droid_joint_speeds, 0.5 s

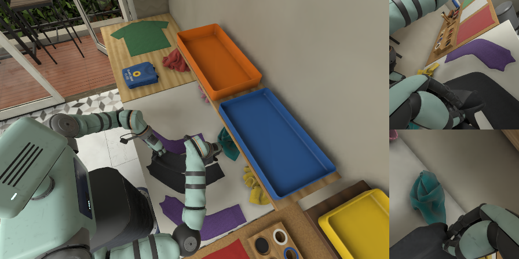R joints 80 28 -50 85 73 -107 93, 616 -18 932, 0 0 -100, 100 4 0, 0, tips 15 36 103, 19 49 105, 4 46 105. L joints 44 32 -19 137 102 -128 62, 391 86 933, -1 -1 -100, -59 81 0, 0, tips 14 -36 102, 19 -48 105, 3 -46 104. Torso joints 194. Base. Camera 403 -276 1696, 21 46 -86, 91 -40 1

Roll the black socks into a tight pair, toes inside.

[-0.18, 0.30, 0.06, 0.43, 0.12, -0.14, 0.15, 1.00, 0.000, 0.000, 0.000, 0.000, 0.000, 0.000, 0.000, 0.000, 0.000, 0.15, -0.14, -0.32, 0.07, -0.15, -0.05, 0.29, 1.00, 0.000, 0.000, 0.000, 0.000, 0.000, 0.000, 0.000, 0.000, 0.000, 0.000, 0.000, 0.000, 0.000]
